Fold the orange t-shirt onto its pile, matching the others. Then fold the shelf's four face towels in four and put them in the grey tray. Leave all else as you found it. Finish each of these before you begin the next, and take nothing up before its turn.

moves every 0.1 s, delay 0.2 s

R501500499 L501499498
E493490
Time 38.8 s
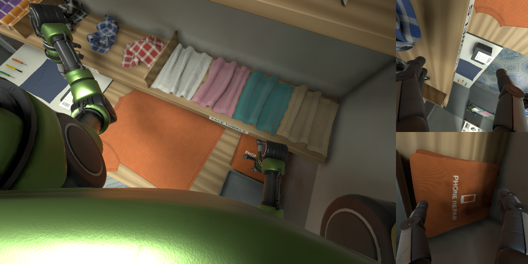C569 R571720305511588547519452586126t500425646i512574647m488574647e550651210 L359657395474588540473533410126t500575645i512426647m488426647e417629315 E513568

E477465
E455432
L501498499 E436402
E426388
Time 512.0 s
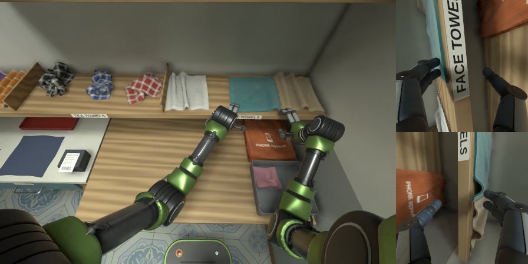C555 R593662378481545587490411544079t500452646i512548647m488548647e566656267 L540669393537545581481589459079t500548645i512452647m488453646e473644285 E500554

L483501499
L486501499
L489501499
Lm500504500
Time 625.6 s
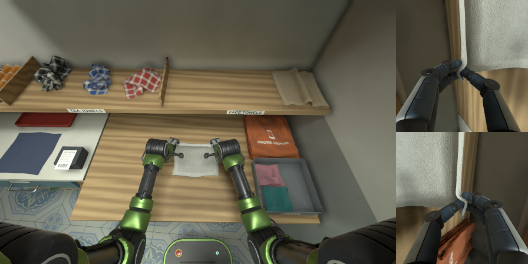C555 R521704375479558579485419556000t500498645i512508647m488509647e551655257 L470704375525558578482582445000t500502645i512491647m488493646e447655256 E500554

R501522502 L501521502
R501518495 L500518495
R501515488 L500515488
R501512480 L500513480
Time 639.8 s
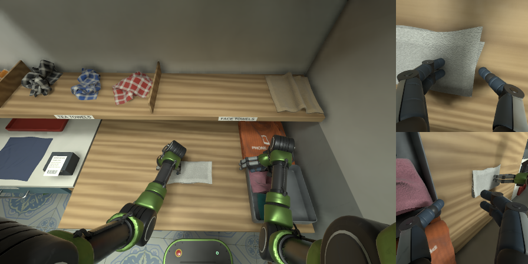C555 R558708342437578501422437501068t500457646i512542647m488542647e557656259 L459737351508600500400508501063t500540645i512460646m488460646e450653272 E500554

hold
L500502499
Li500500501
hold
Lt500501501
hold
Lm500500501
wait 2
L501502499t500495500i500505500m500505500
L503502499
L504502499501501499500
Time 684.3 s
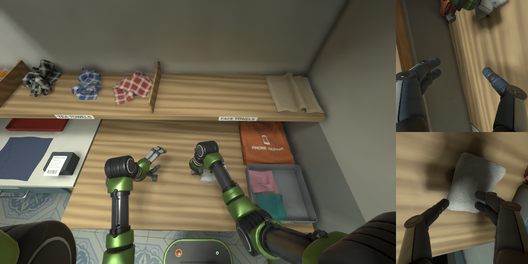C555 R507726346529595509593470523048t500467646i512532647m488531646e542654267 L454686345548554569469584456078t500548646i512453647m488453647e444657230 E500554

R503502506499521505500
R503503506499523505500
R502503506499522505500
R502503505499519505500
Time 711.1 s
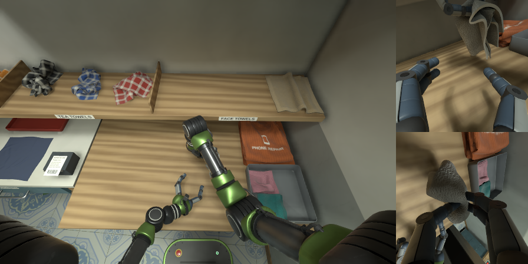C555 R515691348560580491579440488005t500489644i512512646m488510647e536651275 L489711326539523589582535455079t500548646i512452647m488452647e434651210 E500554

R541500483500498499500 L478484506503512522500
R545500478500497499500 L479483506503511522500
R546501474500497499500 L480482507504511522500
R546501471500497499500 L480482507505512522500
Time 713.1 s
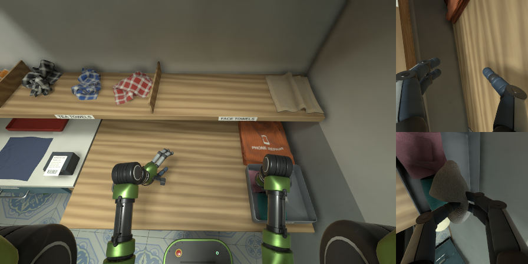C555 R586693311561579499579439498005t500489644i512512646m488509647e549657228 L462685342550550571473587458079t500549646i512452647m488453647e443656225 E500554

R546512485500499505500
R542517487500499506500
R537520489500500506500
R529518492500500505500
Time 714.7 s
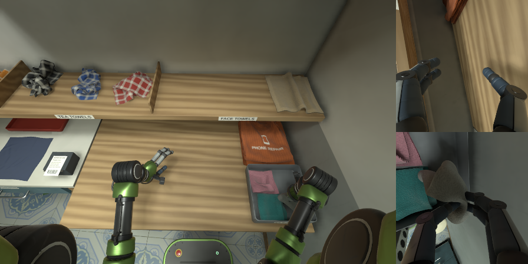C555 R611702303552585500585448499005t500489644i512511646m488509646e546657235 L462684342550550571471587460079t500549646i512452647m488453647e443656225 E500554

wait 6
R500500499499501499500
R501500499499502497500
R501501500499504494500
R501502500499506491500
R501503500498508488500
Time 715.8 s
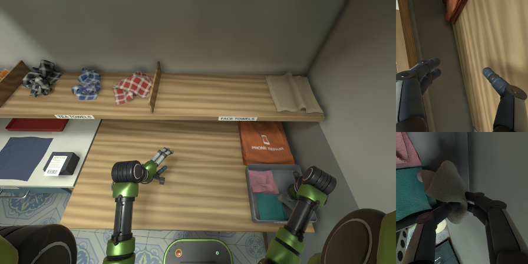C555 R611702303554584498584446498005t500489644i512511646m488509647e546657235 L462684342550550571471587460079t500549646i512452647m488453647e443656225 E500554

R501504500498509486500
R502504500498510485500
R502504501498510484500
R503504501497511484500
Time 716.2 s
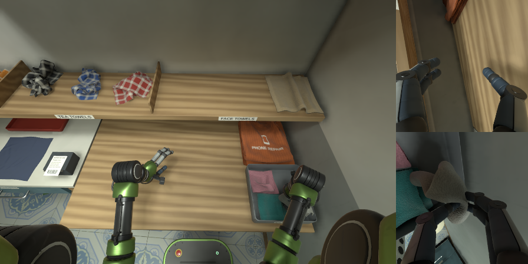C555 R612703303565575490575434492005t500489644i512511646m488509647e546657233 L462684342550550571471587460079t500549646i512452647m488453647e443656225 E500554

R503504501497511484500
R502504501498510485500
R502503500498508487500
R501502500499506490500
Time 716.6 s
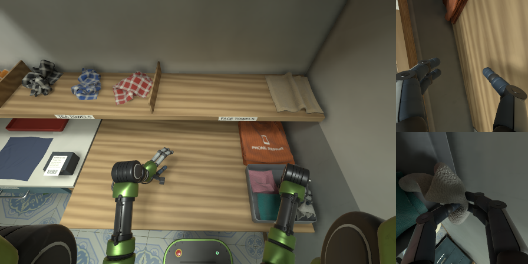C555 R613705303575563479561422486004t500489643i512511646m488509647e548657233 L462684343550550571471587460079t500549646i512452647m488453647e443656225 E500554

R501501500499505492500
hold
hold
R500500499
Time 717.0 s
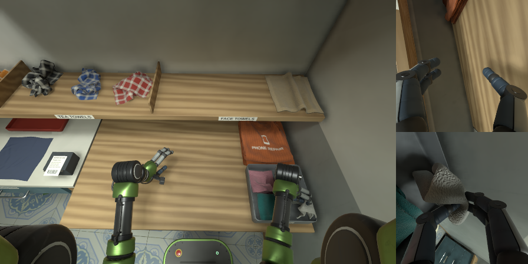C555 R614705303579555474553417484004t500489643i512511646m488509647e549657234 L462684342550550571471587460079t500549646i512452647m488453647e443656225 E500554

hold
hold
hold
hold
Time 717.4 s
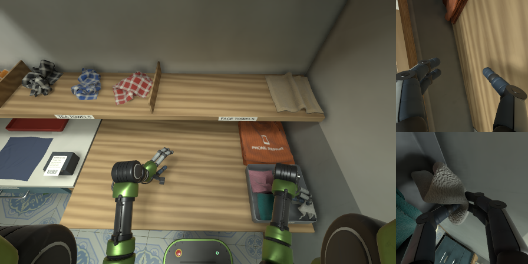C555 R614705303580554473552416483004t500489643i512511646m488509647e549657234 L462684342550550571471587460079t500549646i512452647m488453647e443656225 E500554

hold
hold
hold
hold
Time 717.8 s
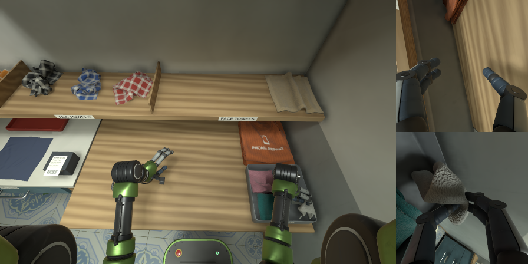C555 R614705303580554473552416483004t500489643i512511646m488509647e549657234 L462684342550550571471587460079t500549646i512452647m488453647e443656225 E500554

hold
hold
hold
hold
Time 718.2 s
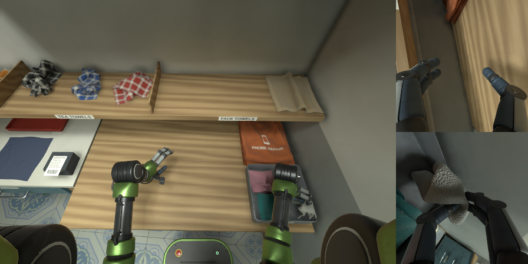C555 R614705303580554473552416484004t500489643i512511646m488509647e549657234 L462684342550550571471587460079t500549646i512452647m488453647e443656225 E500554

hold
R498501499
R497502499
R494505499
R492506499
R489507498
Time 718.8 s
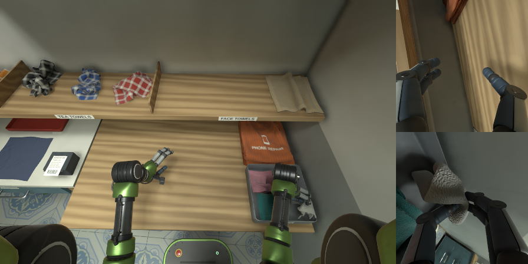C555 R613706304580554473552416484004t500489643i512511646m488509647e549657234 L462684342550550571471587460079t500549646i512452647m488453647e443656225 E500554

R486507498
R483506498501499499500
R482505498
R481504498501498500500
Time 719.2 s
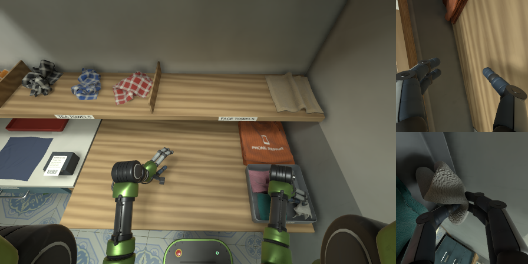C555 R609708303580554474551416483004t500489643i512511646m488509647e549657233 L462684342550550571471587460079t500549646i512452647m488453647e443656225 E500554

R481503498
R481503498500497501500
R481503498500497501500
R481503498500496501500
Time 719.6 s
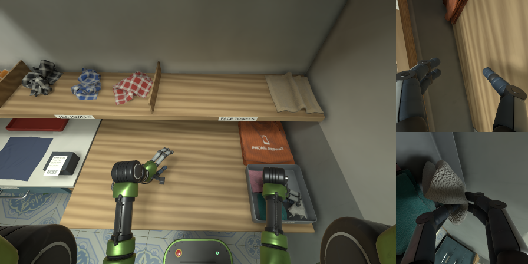C555 R603710303580554476552416484004t500489643i512511646m488509647e549657230 L462684342550550571471587460079t500549646i512452647m488453647e443656225 E500554

R481503498500496502500
R482504498501496502500
R482506499501495503500
R483508499501495503500
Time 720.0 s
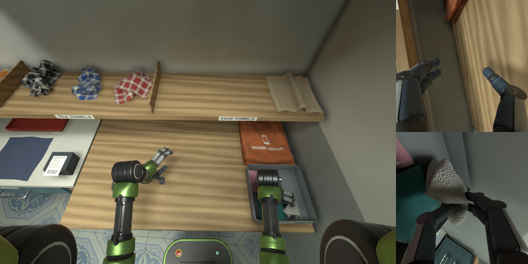C555 R598711303581555479553417486004t500489643i512511646m488509647e550657228 L462684342550550571471587460079t500549646i512452647m488453647e443656225 E500554

R485510499501495503500
R487510499501495504500
R490510499501496505500
R493508499501496505500
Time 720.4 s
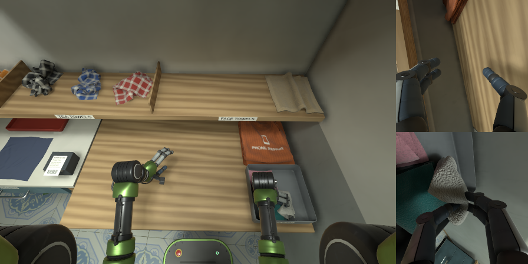C555 R592714303580558484557419489004t500489643i512511646m488509647e551656225 L462684342550550571471587460079t500549646i512452647m488453647e443656225 E500554

R495507499
R497504499500498502500
hold
hold
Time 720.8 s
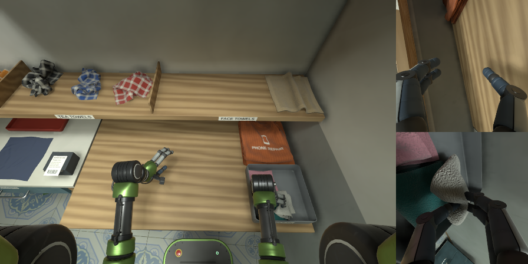C555 R590716303578562487561421490004t500489643i512511646m488509647e551656223 L462684342550550571471587460079t500549646i512452647m488453647e443656225 E500554

hold
R502501499500499500500
R503502498
R506504498500498499500
R507505498500497499500
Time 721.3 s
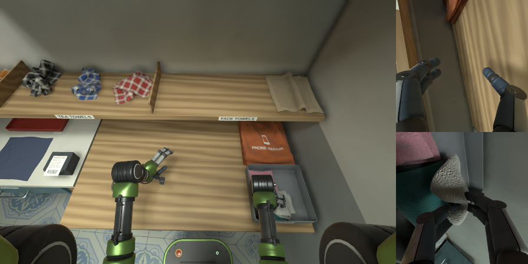C555 R590717303577562488561422491004t500489643i512511646m488509647e550656223 L462684342550550571471587460079t500549646i512452647m488453647e443656225 E500554

R506508499500496500500
R504510499500495502500
R503512499501495506500
R501513499501495509500
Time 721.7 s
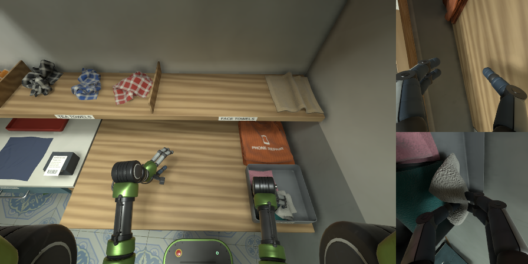C555 R592719303578562491562422493004t500489643i512511646m488509647e550656223 L462684342550550571471587460079t500549646i512452647m488453647e443656225 E500554

R500513499501495511500
R499512499501495512500
R498510499501496513500
R497509499501496514500
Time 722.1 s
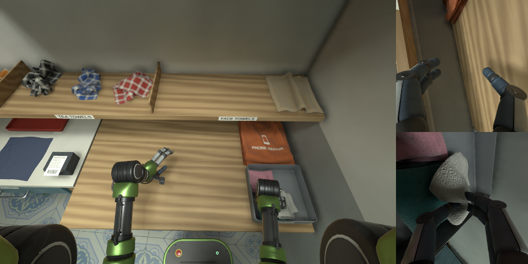C555 R592724303571570496570429496004t500489643i512511646m488509646e548655222 L462684342550550571471587460079t500549646i512452647m488453647e443656225 E500554

R496507499501497513500
R496506500501497511500
R496504499500498508500
R497502499500499506500
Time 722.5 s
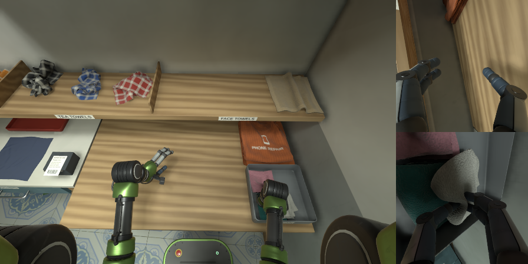C555 R591727303561579499579439498004t500489644i512511646m488508646e546655223 L462684343550550571471587460079t500549646i512452647m488453647e443656225 E500554

R498501499500499504500
hold
hold
hold
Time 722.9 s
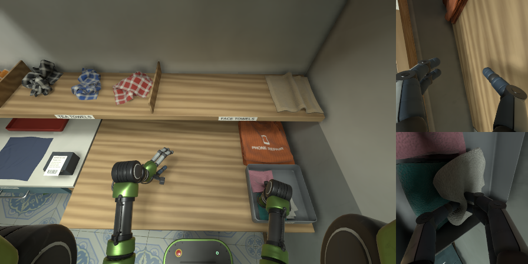C555 R590727303557582500582443499004t500489644i512511646m488508646e545655223 L462684343550550571471587460079t500549646i512452647m488453647e443656225 E500554

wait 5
R499500500500500501500
R498501500500500505500t500512494i500490495m500490495
R497501500500500510500t500495500i500507500m500508500
R497501500500500514500t500476502i500524501m500526501
R497501500500500516500t500472502i500528501m500530501
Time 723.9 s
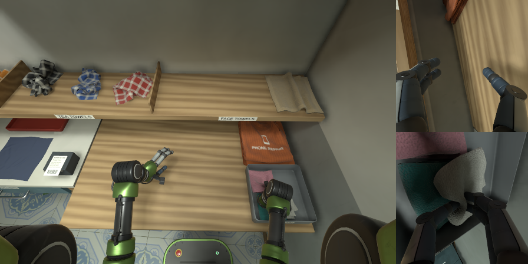C555 R590728303554584499584446499004t500488644i512511646m488508646e545656224 L462684343550550571471587460079t500549646i512452647m488453647e443656225 E500554

R497501499500500515500t500474501i500524500m500530500
R497501499500500513500t500488500i500512500m500516499
R497500499500500511500m500505500
R497500499500500509500m500499500
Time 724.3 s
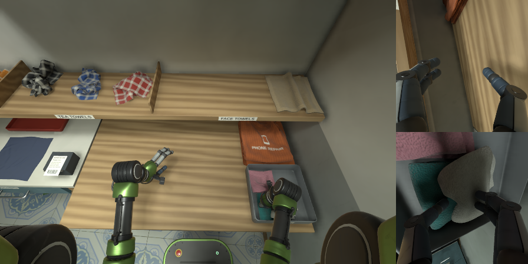C555 R588728303540592499592460499061t500461646i512538647m488538647e544656228 L462684343550550571471587460079t500549646i512452647m488453647e443656225 E500554

R497500499500500508500
R496500499500500507500
R496500499500500506500
R496500500500500506500
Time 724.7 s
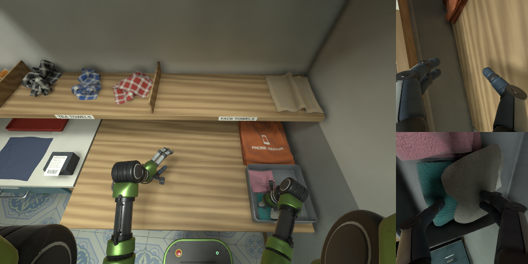C555 R587729303530595500595470499064t500459646i512540647m488540647e544657230 L462684342550550571471587460079t500549646i512452647m488453647e443656225 E500554

R496499500500500505500
R496499499500500504500
R496499499500500504500
R496500499500500504500
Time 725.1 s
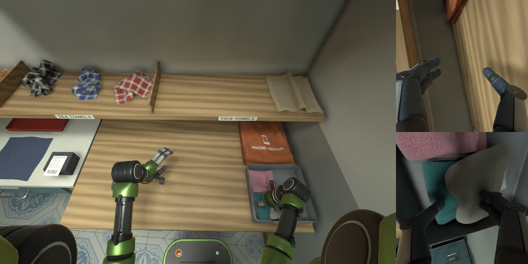C555 R586729303524597500597476499064t500459646i512540647m488540647e544657231 L462684342550550571471587460079t500549646i512452647m488453647e443656225 E500554

R496500499
R495500499500500503500
R495500499500500503500
R496500499
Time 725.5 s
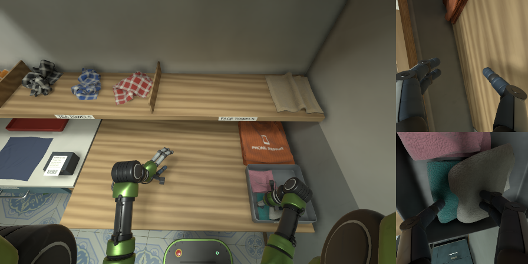C555 R585729303520598500598480499064t500459646i512540647m488540647e545657231 L462684342550550571471587460079t500549646i512452647m488453647e443656225 E500554

R497500499500500502500
hold
Ri500499499
hold
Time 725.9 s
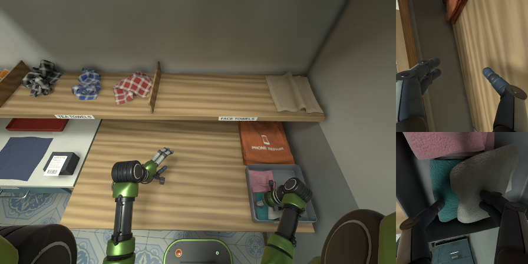C555 R583729303518598499598482499065t500459646i512540647m488540647e545657232 L462684342550550571471587460079t500549646i512452647m488453647e443656225 E500554

hold
R500494500501500499500t500492500i500508500m500507500
R501488500501500497500i500509500
R501479500501500495500
R501473502500500493500i500503500
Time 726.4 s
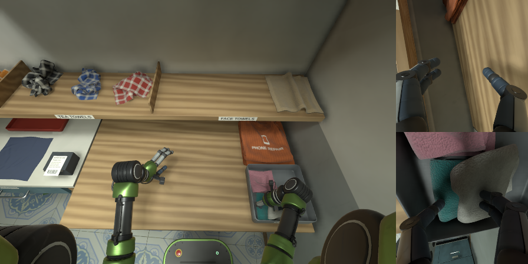C555 R583728303518598500598482499071t500455646i512543646m488543647e544657231 L462684343550550571471587460079t500549646i512452647m488453647e443656225 E500554

R500466505500499488500
R498463510501497483500
R496462515501495480500
R494463520501494479500
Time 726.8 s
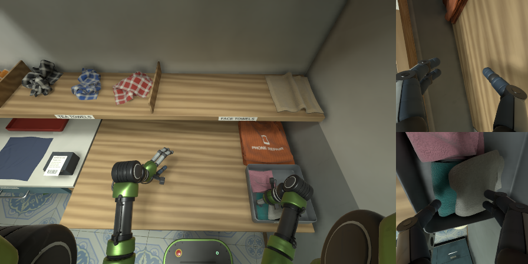C555 R584719304527596500596473500079t500451646i512548646m488547647e544656228 L462684342550550571471587460079t500549646i512452647m488453647e443656225 E500554

R492466525501492479500i500499500
R490470528502490480500
R488475529503489483500
R487481528502490486500
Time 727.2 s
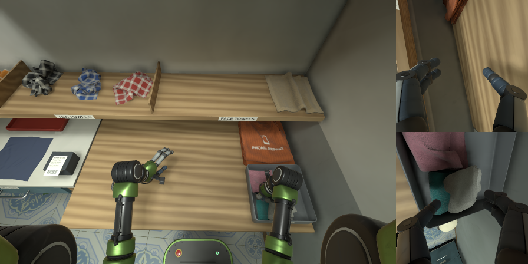C555 R582708311548587504587452506079t500451646i512548646m488547647e548656227 L462684343550550571471587460079t500549646i512452647m488453647e443656225 E500554

R488486525502492489500
R490490520501494492500
R493494512501496495500
hold
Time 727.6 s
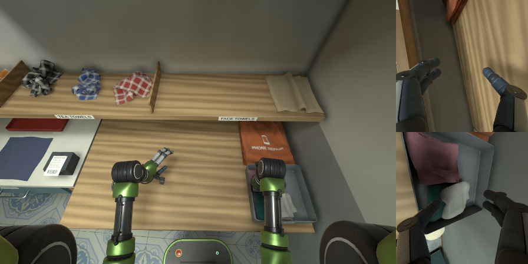C555 R579702320561579511577438514079t500451646i512548646m488547647e551657231 L462684342550550571471587460079t500549646i512452647m488453647e443656225 E500554

hold
hold
hold
R501500499500497500500
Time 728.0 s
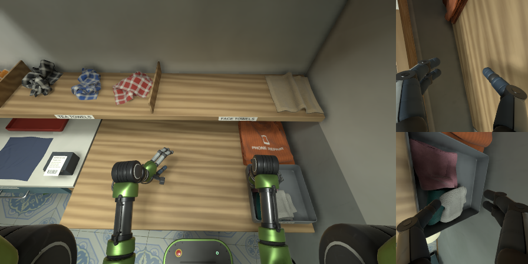C555 R578701322563577513575436515079t500451646i512548646m488547647e552657232 L462684342550550571471587460079t500549646i512452647m488453647e443656225 E500554

R502500499500494500500
R503500499500490500500
R503499499500486500500
R504499499500482500500
R505499499500479500500
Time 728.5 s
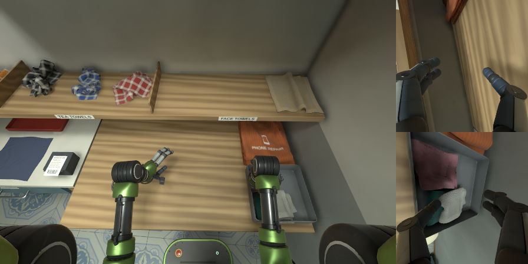C555 R578701323562577518574436521079t500451646i512548646m488547647e551657230 L462684342550550571471587460079t500549646i512452647m488453647e443656225 E500554

R506499499500477500500
R506500499500475500500
R506500499501475499500
R507500498501475499500
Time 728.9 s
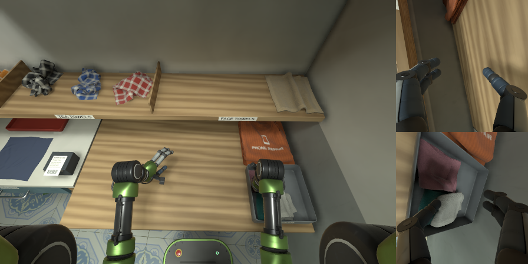C555 R580701323556577531567436537079t500451646i512548646m488547647e550656227 L462684342550550571471587460079t500549646i512452647m488453647e443656225 E500554

R507500498500475499500
R508499498500475500500
R508500497500475500500
R508500497500475500500
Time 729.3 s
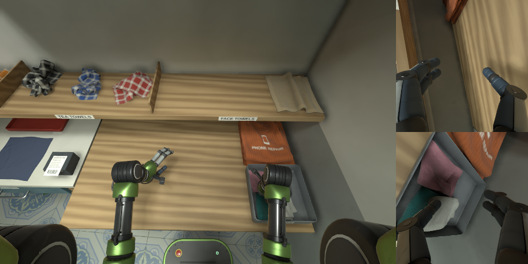C555 R582701323546576546554435554079t500451646i512548646m488547647e548656223 L462684342550550571471587460079t500549646i512452647m488453647e443656225 E500554

R509500497499475500500
R509500497499475500500
R510501496499475500500
R510502495499475500500
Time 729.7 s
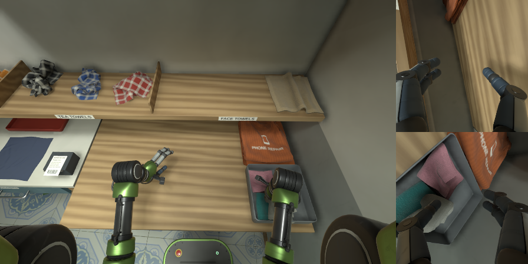C555 R584701323533576555540436565079t500451646i512548646m488547647e545655222 L462684342550550571471587460079t500549646i512452647m488453647e443656225 E500554

R510502494499475500500
R510502494499475500500
R511502494499474500500
R511502493499474500500
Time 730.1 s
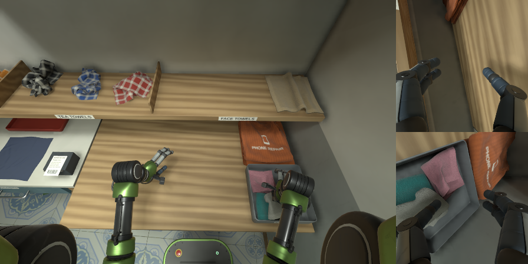C555 R587702322514577562518437575079t500451646i512548646m488547647e542655225 L462684342550550571471587460079t500549646i512452647m488453647e443656225 E500554

R511503493498475500500
R511503493498475500500
R511503493498475499500
R511503493498475499500
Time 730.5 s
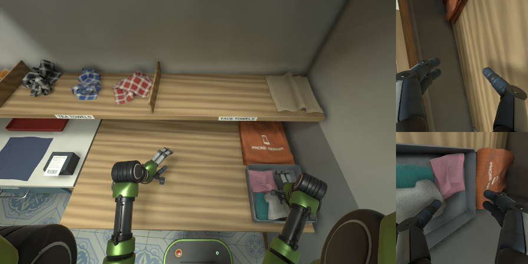C555 R590702320499578562498437578079t500451646i512548646m488547647e542656228 L462684343550550571471587460079t500549646i512452647m488453647e443656225 E500554

R511503493498475498500
R511503493498475498500
R511504492497475498500
R511504492497475498500
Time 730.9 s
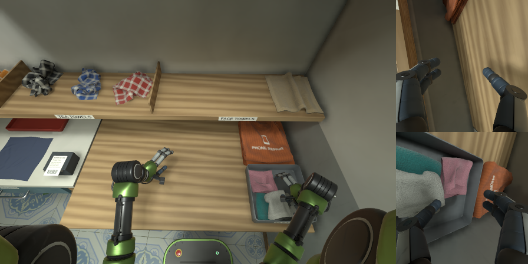C555 R593704318481580557474439575079t500451646i512548646m488547647e544657234 L462684342550550571471587460079t500549646i512452647m488453647e443656225 E500554

R510504492497475498500
R511504492497475497500
R511505491497476497500
R511506491497476497500
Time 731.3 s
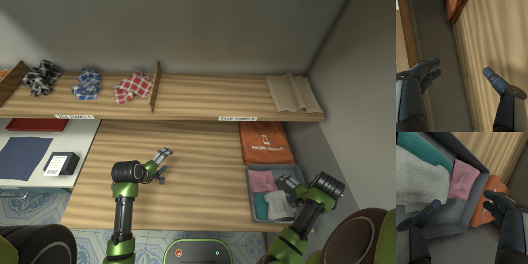C555 R596705315468582548453442567079t500451646i512548646m488547647e548658239 L462684342550550571471587460079t500549646i512452647m488453647e443656225 E500554

R511507490497475497500
R511507490497475497500
R512509489497475496500
R512511488497476495500
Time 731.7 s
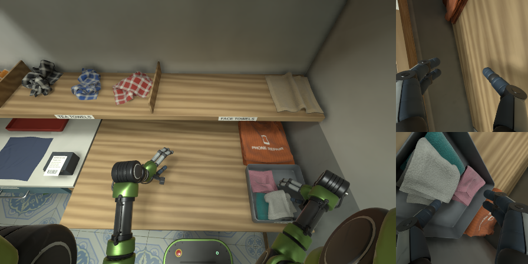C555 R599707313460584536436446555079t500451646i512548646m488547647e550658241 L462684342550550571471587460079t500549646i512452647m488453647e442656225 E500554

R512515487497476495500
R512516487498476495500
R511517487498478495500
R510516488499481495500
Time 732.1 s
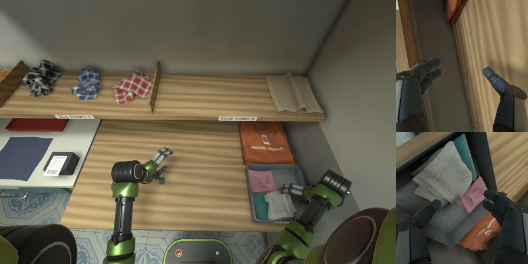C555 R603711309455587520420451535079t500451646i512548646m488547647e552658244 L462684342550550571471587460079t500549646i512452647m488453647e442656225 E500554

R508514490499485496500
R506510493499489497500
R504506495
hold
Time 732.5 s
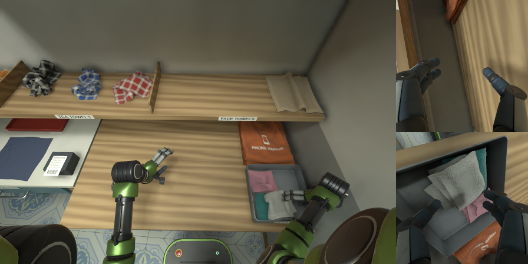C555 R607717305456589509412455518079t500451646i512548646m488547647e553658244 L462684342550550571471587460079t500549646i512452647m488453647e442656225 E500554

R500501498500499499500
hold
hold
hold
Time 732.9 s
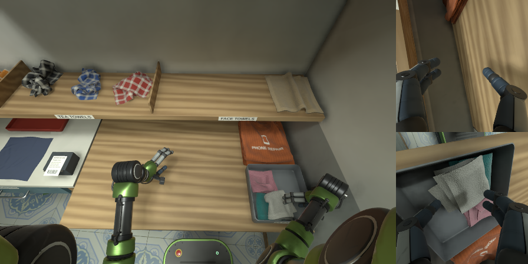C555 R608718304457590507411456515079t500451646i512548646m488547647e553658244 L462684342550550571471587460079t500549646i512452647m488453647e442656225 E500554

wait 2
R500501499
R499504499
R499508498
R498511498500500499500
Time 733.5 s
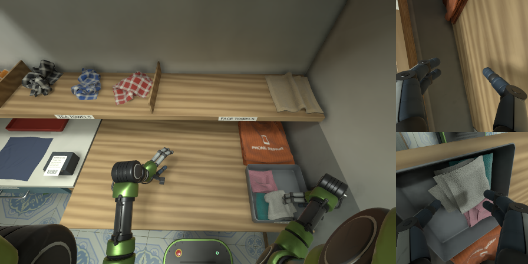C555 R607718304457590507411457515079t500451646i512548646m488547647e553658244 L462684342550550571471587460079t500549646i512452647m488453647e442656225 E500554

R498514497
R499517497500500498500
R499519497500500498500
R499520498500500498500
